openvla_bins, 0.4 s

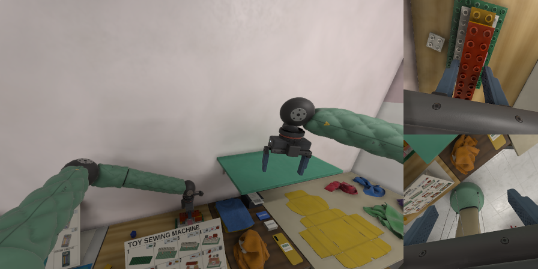R 290 126 486, 0 93 35, 99 6 -16, 110. L -80 508 863, 0 93 36, 20 35 -91, 37. Base. Camera 873, 0 -93 -36

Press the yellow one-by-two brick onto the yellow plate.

128 128 128 128 128 128 255 128 124 127 128 128 128 85 128 128 128
